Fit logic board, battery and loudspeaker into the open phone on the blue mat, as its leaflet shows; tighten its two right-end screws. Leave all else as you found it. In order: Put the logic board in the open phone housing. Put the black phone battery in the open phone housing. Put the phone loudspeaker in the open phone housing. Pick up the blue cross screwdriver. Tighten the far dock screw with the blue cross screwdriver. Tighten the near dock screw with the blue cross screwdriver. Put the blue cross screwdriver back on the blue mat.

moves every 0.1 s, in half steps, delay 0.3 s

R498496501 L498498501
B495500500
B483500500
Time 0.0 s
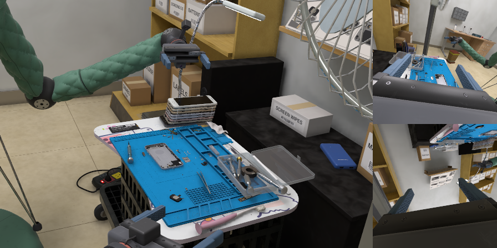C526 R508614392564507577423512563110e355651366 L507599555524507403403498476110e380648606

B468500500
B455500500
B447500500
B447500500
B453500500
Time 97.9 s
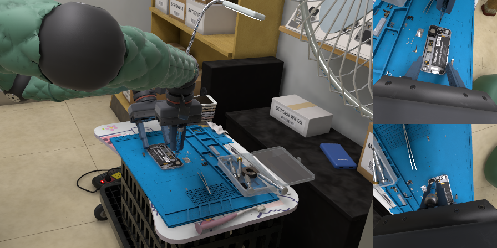C526 R501640501500600500407500464010e465540388 L488651525530574440410499455056e360642607

R501496502501392497500e503500510
R500500500500392500500
R501496502500390500500e503504514
R499494503500392500500
R498496501499392498500e503500514
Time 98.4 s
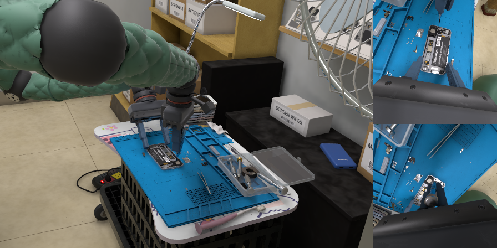C526 R502640501501600500479500402010e465539389 L488651525530574440410500455056e360642607

R496500500500392500500
R496496502500390500500e502500508
R496498502500392500500
R498496501500394500500e502504512
R498496501502392499500
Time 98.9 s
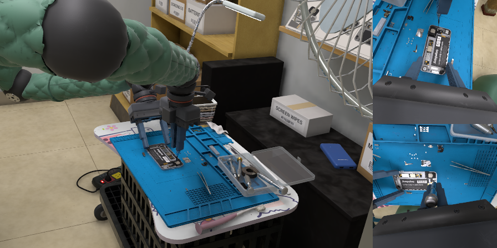C526 R502640502500600500572500431010e465538390 L488651525530574439410499455056e360642607

R496496500501394497500e501502506
R495500498499392498500
R497496499500390500500e502502508
R496498497500392500500
R496496497500392500500e502500508
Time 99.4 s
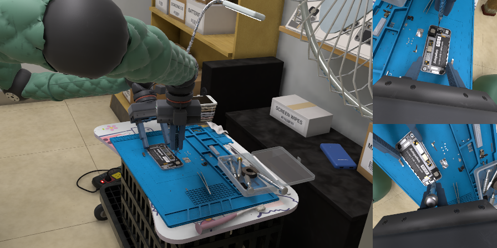C526 R501640502500600500599500513010e466537390 L488651525530574440410500455056e360641607

R497496495500392500500
R498496496500392500500e501504506
R498498496502392499500
R498498496502392499500e501506506
R497500495499392498500
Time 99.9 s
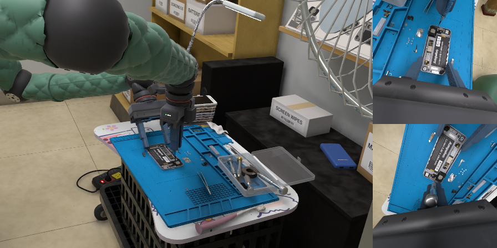C526 R501640502500600500532500595010e466535391 L488651525530574439410499455056e360642607

R499498498499394498500e501506506
R499502498500408500500
R501500497500430500500e502504508
R501500497500458500500
R499500498
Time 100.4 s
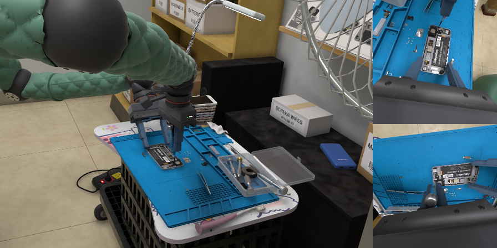C526 R501640501500600500438500578010e466535390 L488651525530574439410500455056e360641607

hold
R497500499
R497500499502514499500
R497500499502532499500
R497498499500554500500
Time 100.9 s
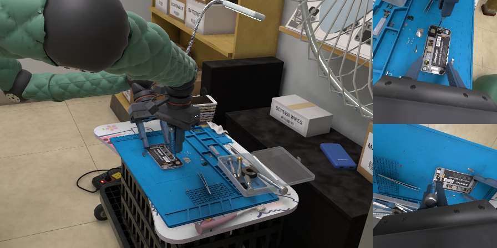C526 R501641501500600500420500560010e466534391 L488651525530574440410499455056e360642607

R498498501498572501500e502510512
R498498501500580500500
R498498501500584500500e500512504
R500498500500584500500e501508506
R501498502501584502500
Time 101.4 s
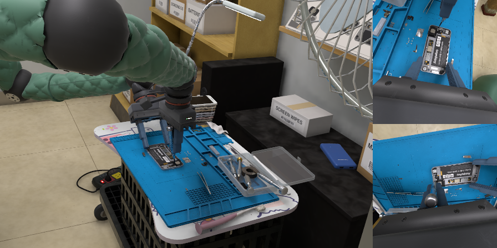C526 R501641501500600500454500589010e466535390 L488651525530574440410499455056e360642607

R501498502500582500500e500514504
R500498500500584500500e501506506
R500498500500582500500
R500498500500584500500
R500498500500584500500e500510504
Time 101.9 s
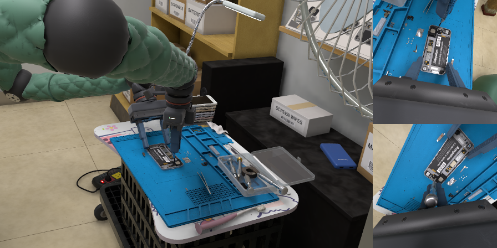C526 R501641502500600500530500596010e466536391 L488651525530574440410499455056e360642607

R500498500500584500500
R500498500500582500500
R500498500500582500500e500512504
R502498499500568500500
R502498499500552500500
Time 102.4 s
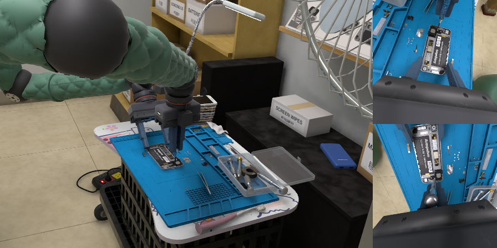C526 R501641502500600500589500547010e466537391 L488651525530574440410499455056e360642607

R499498498500530500500
hold
hold
hold
R497496499
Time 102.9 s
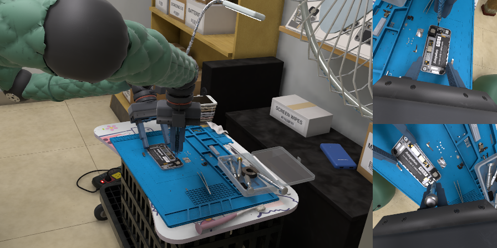C526 R502641502500600500600500500010e466538391 L488651525530574439410499455056e360642607

R497494499
hold
R500496500
R500498500
R499500498
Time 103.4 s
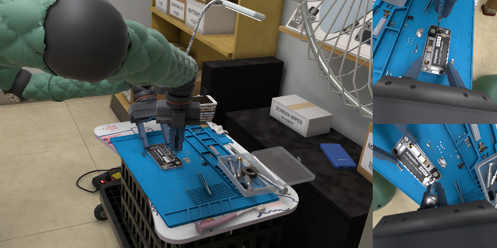C526 R501641502500600500600500501010e466538390 L488651525530574439410499455056e360642607

R499500498
R497500499500504500500
R497500499500516500500e501502506
R499498498501532502500
R499498498501552502500
R501500497500568500500
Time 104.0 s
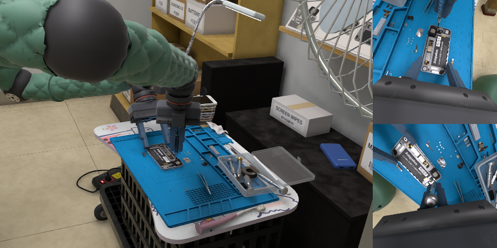C526 R501641502500600500600500500010e466538391 L488651525530574440410499455056e360642607

R501500497500576500500e500508504
R501498497500576500500
R501498497500574500500
R499498498500574500500e500514504
R499498498500576500500
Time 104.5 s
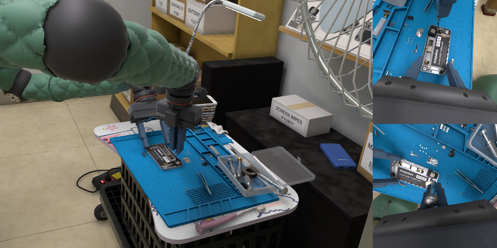C526 R502641502500600500587500451010e466538390 L488651525530574439410499455056e360642607

R499498498500574500500e500510504
R500498496502576499500
R500498496502576499500e499510498
R500500496500576500500
R498500496500576500500
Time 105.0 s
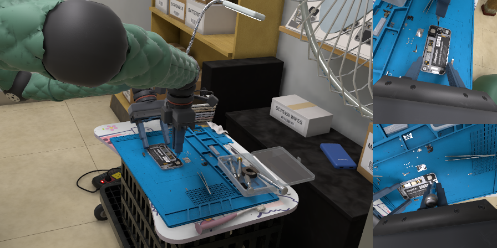C526 R502641502500600500528500404010e465539390 L488651525530574439410499455056e360642607

R498500496500576500500e500510504
R498500496501574502500
R498500496501576502500
R496500497500576500500e500512504
R496500497500574500500
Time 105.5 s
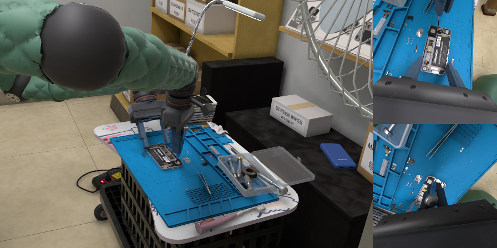C526 R502641501500600500459500409010e465541389 L488651525530574440410499455056e360642607

R496500497500572500500
R496500497500560500500e500510504
R496500497500544500500
R499496498500524500500
R499492498
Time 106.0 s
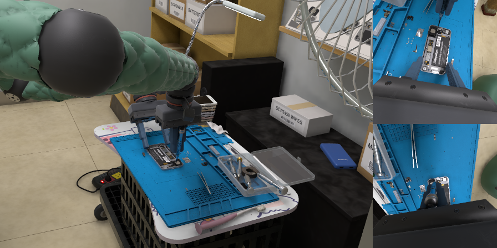C526 R502641501500600500410501456010e465542388 L488651525530574439410499455056e360642607

R499490498
R497488499
hold
hold
hold
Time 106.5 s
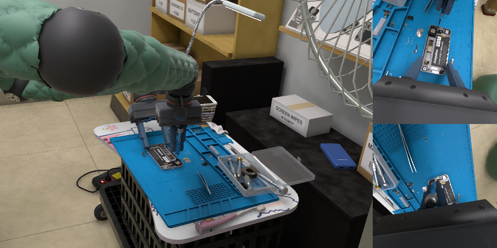C526 R502640501501600500404501471010e465542388 L488651525530574439410499455056e360642607

R499498498500476500500
R500498500500448500500
R500498500500420500500e502500508
R500498500500402500500
R502496499500394500500e503502514
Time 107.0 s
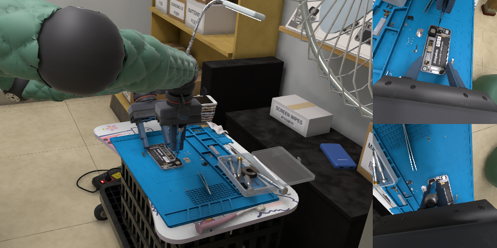C526 R501640501500600500409500459010e465541387 L488651525530574440410499455056e360642607

R503496501500392500500
R501496502499392498500e504498516
R498500501499392498500
R499496503500392500500e502498508
R498496501500394500500
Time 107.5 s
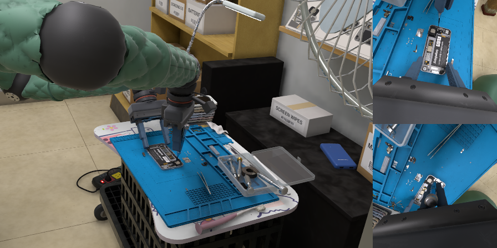C526 R502640501500600500478500402010e465540388 L488651525530574440410500455056e360641607

R498494501500392500500e502504512
R496498502500390500500
R496498502500390500500e502500512
R496500500499394498500 Le507508496
R497494499501392497500e503502510
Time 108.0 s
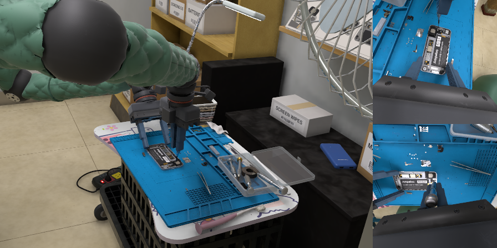C526 R502639502500600500571500430010e465539390 L488651525530574440410499455056e360642607

R495496498500390500500
R497494499500392500500e501504506
R497498499500394500500e501498506
R496498497500390500500
R496496497500392500500e501504506
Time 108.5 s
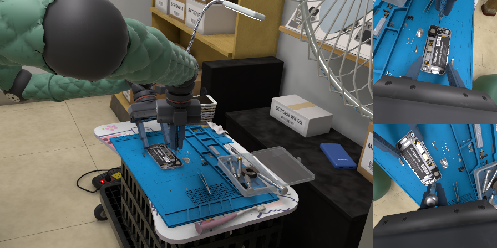C526 R501640502500600500597500523010e466537390 L488651525530574439410499455056e360642607

R496496497500394500500
R498496496502392499500e501504506
R498498496502394499500
R500496496501392497500e502504508
R497500495499392498500
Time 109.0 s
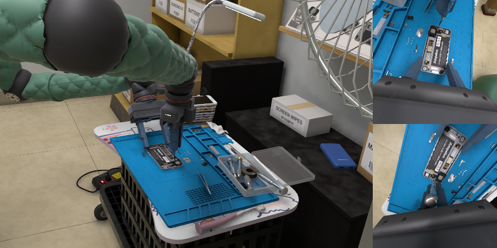C526 R501640502500600500532500595010e466536390 L488651525530574440410499455056e360642607

R500500496500392500500e502504508
R501500497500408500500
R499500498500430500500
R499500498500458500500
R499502498
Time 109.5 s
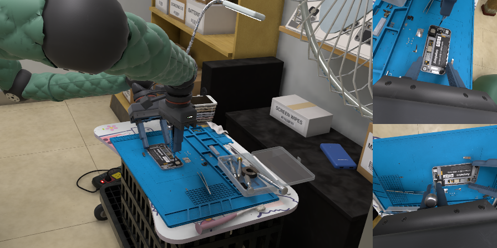C526 R501640501500600500438500578010e466535390 L488651525530574439410499455056e360642607

hold
R497500499
R499498498500514500500
R498498501500532500500e501506506
R498498501500554500500
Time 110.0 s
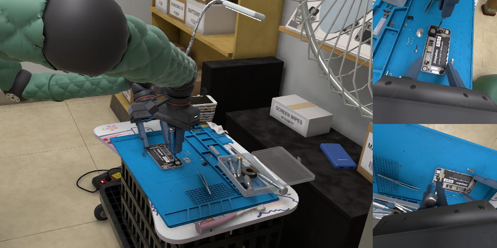C526 R501641501500600500420500560010e466536390 L488651525530574440410499455056e360642607

R498498501500572500500e500510504
R498498501502580499500
R498498501502582499500e501508506
R498500501500584500500
R500498500498582501500
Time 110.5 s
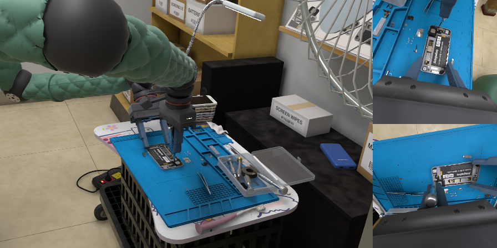C526 R501641501500600500454500589010e466536390 L488651525530574440410499455056e360642607

R500498500500582500500e501508506
R500498500500582500500
R498498501500584500500
R500498500500580500500e500510504
R500498500500570500500
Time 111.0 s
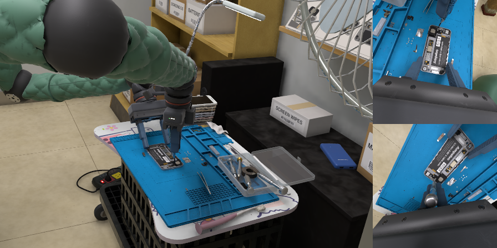C526 R501641502500600500530500595010e466537390 L488651525530574439410499455056e360642607

R500498500501550502500
R499498498501530502500
R499498498
hold
hold
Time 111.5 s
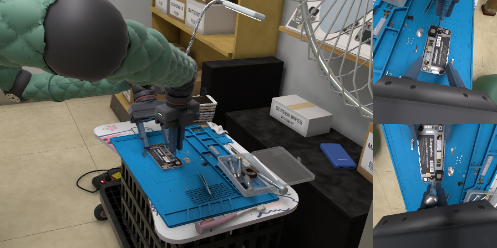C526 R501641502500600500579500561010e466538390 L488651525530574439410499455056e360642607

hold
R497498499500516500500e501502506
R497498499500534500500
R500498500500554500500
R502498499500570500500e500510504
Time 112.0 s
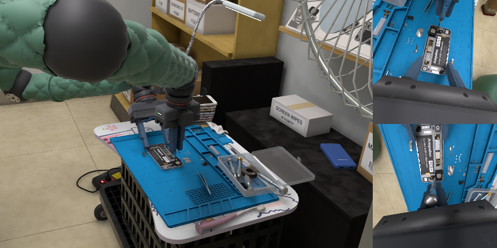C526 R501641502500600500581500558010e466538390 L488651525530574440410499455056e360642607

R502498499500576500500
R501498497500576500500
R499498498500576500500e500512504
R499498498500576500500
R502498499500576500500
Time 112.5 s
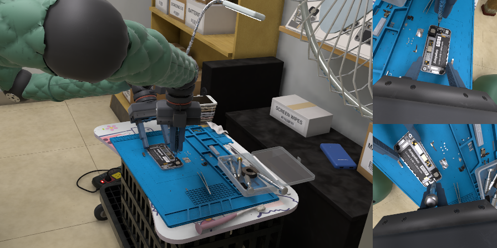C526 R501641502500600500600500503010e466538390 L488651525530574439410499455056e360642607

R501498497500576500500e500512504
R501498497500576500500
R501498497500578500500e500510504
R501498497500578500500
R501498497502576499500e500512504
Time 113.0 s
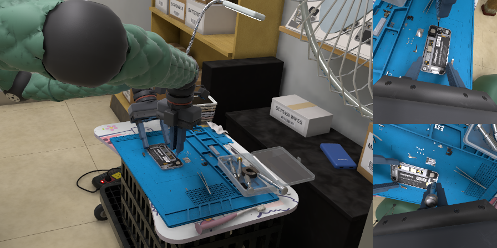C526 R502641502500600500578500437010e465540390 L488651525530574440410499455056e360642607

R498498496502576499500
R498498496500576500500e500514504
R498498496500578500500
R498498496500578500500e500512504
R498498496500578500500
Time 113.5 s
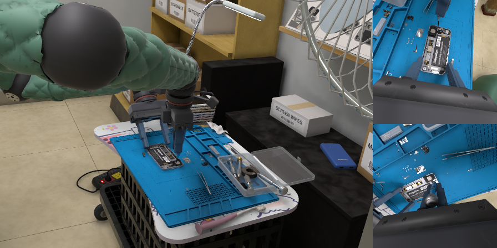C526 R502641501500600500516500401010e465540389 L488651525530574439410499455056e360641607

R498498496500576500500e500512504
R498498496502576499500
R498498496502578499500e500512504
R496498497501578502500
R497498499501574502500e500514504
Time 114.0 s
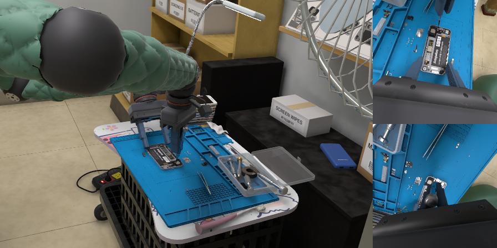C526 R502641501500600500447500415010e465542389 L488651525530574439410499455056e360642607

R497498499500560500500
R499498498500544500500
R499496498500522500500
R499492498
R498490501499500498500
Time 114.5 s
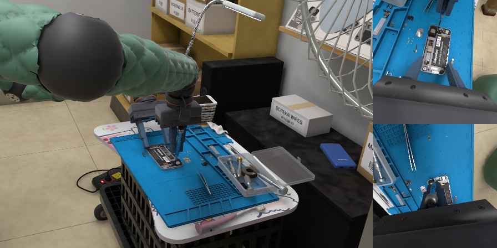C526 R501641501500600500407500464010e464543387 L488651525530574440410499455056e360642607

R498488501
hold
hold
hold
R501498497500476500500e502498508
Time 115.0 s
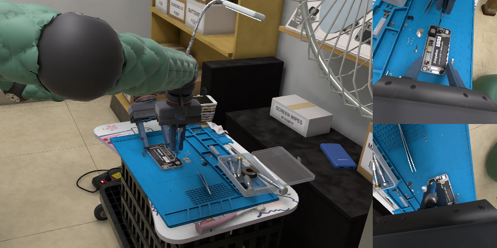C526 R501640501500600500405500470010e464543387 L488651525530574440410499455056e360642607

R501500497500448500500
R502498499500422500500
R500498500500402500500e501502506
R501496502500394500500
R499496503500394500500e503498514
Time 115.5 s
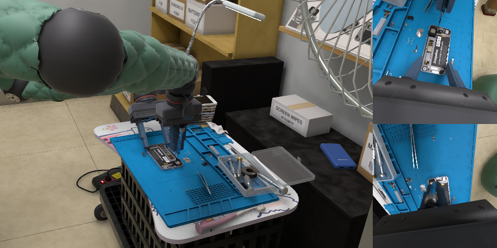C526 R502640501500600500415500447010e465542388 L488651525530574440410499455056e360642607

R498498501500394500500
R501496502500392500500e502498508
R500500500500392500500
R499496503500392500500e502498508
R498494501500394500500
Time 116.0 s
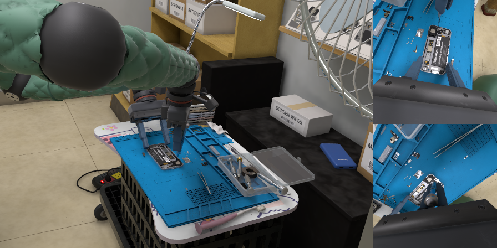C526 R502640501500600500498500400010e465540389 L488651525530574440410500455056e360641607

R496496502500392500500e502500512
R496498500500392500500
R496496500501390497500e501504506
R496500500501392497500e502504508
R497496499500392500500
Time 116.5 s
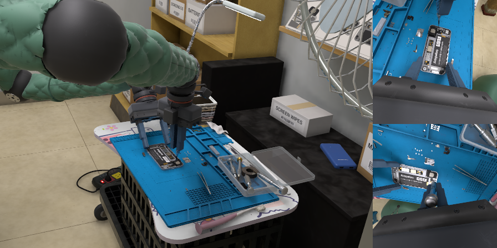C526 R502640502500600500584500445010e465539390 L488651525530574440410499455056e360642607

R496496500500394500500e501502506
R495496498500390500500
R496496497499392498500e501504506
R496498497500394500500e501504506
R496496497500392500500
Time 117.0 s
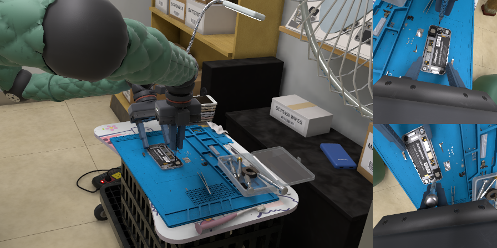C526 R501640502500600500590500543010e465537390 L488651525530574439410499455056e360642607

R498496496500390500500e502498508
R500498496502394499500
R500496496502392499500e501506506
R497500495499394498500 Le505500497
R500500496499392498500e502504508
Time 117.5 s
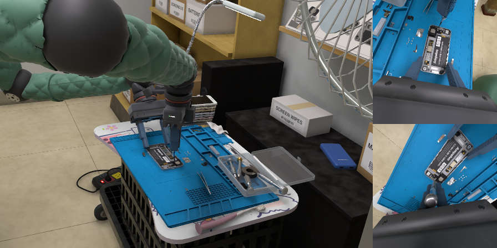C526 R501640502500600500511500599010e466536390 L488651525530574440410499455056e360642607

R500502496500406500500
R502496499500428500500
R499502498500460500500e501508506
R499502498500484500500
R499500498
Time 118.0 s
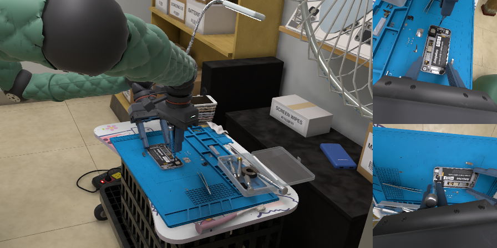C526 R501640501500600500428500569010e466535390 L488651525530574439410499455056e360642608

R497500499
R497500499502514499500
R498498501502532499500
R498498501500554500500e501510506
R498498501500572500500 Le502496495
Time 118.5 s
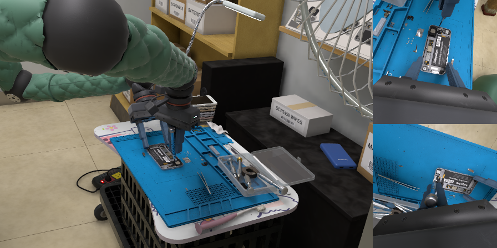C526 R501641501500600500420500560010e466536390 L488651525530574440410499455056e360643608

R498498501500582500500
R498498501500582500500
R498500501500582500500e500516504
R498498501500582500500
R500498500500584500500e500512504
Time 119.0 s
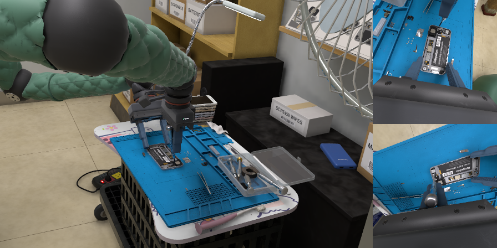C526 R500641501500600500469500595010e466536390 L488651525530574440410500455056e360642607

R500498500500584500500
R500498500500584500500e500512504
R498498501502584499500e501508506
R500498500503582501500
R500498500501582502500e500514504
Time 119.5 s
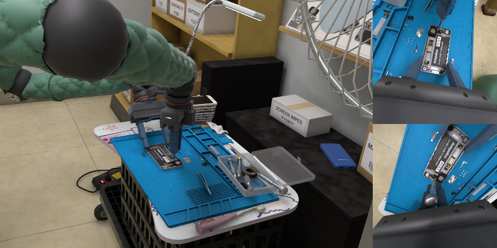C526 R501641502500600500545500589010e466538390 L488651525530574440410499455056e360642607

R500498500500584500500
R501498502500582500500e501512511
R502498499500568500500 Le504502495
R502498499500550500500e501508506
R499498498500528500500
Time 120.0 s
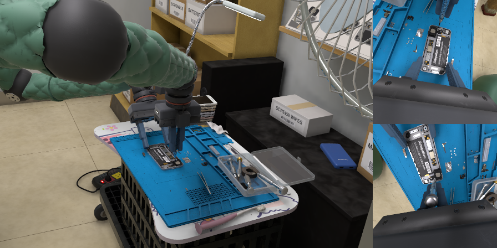C526 R501641502501600500595500532010e465538390 L488651525530574440410499455056e360642608

R499498498500512500500
hold
hold
hold
R498496501
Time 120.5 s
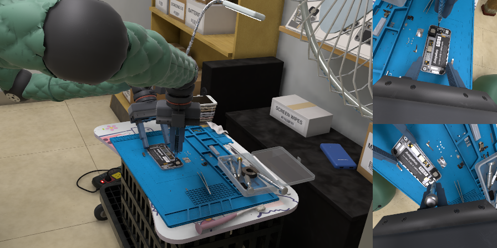C526 R501641502500600500600500500010e466539390 L488651525530574440410499455056e360642607

R498494501
hold
hold
R499498498
R499500498
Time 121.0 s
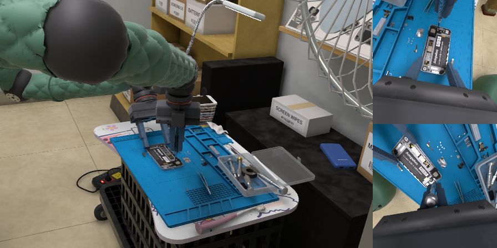C526 R501641502500600500600500500010e466539390 L488651525530574439410499455056e360642607

hold
R499500498500502500500
R499500498500514500500
R499498498502532499500
R499498498502552499500e501508506
R502498499501568502500
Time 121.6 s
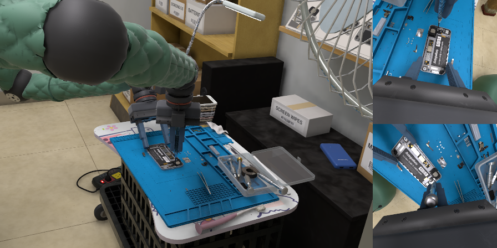C526 R501641502500600500600500498010e466539390 L488651525530574440410499455056e360642607

R502498499501576502500
R501500497500574500500e500512504
R501498497500574500500
R501498497500574500500
R500498496500576500500e500512504
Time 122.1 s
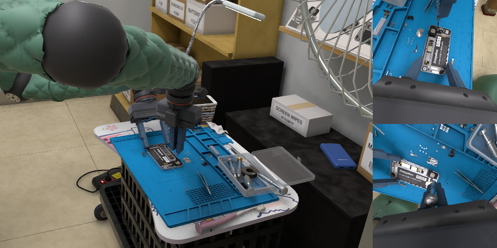C526 R502641502500600500583500445010e465540390 L488651525530574439410499455056e360642607

R498498496500576500500
R498498496500576500500
R498498496500574500500e500512504
R500498496502576499500
R498500496502576499500e500514504
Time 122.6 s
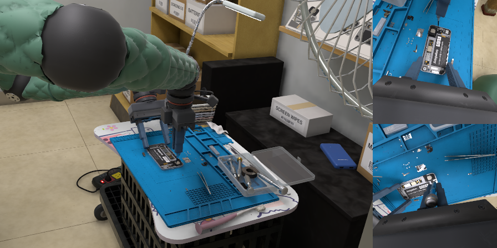C526 R502641501500600500528500404010e465541389 L488651525530574440410499455056e360642607

R498500496501574502500
R498500496501574502500e500512504
R496500497500576500500
R496500497500574500500
R496500497500576500500e499514503
